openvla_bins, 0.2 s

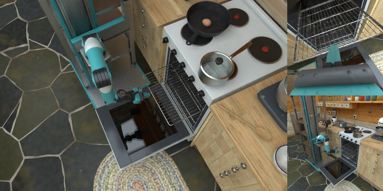R 26 -1 1516, 90 -2 44, 23 87 -43, 0. Camera 1989, -3 -44 -90

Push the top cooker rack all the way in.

128 134 140 128 128 128 0
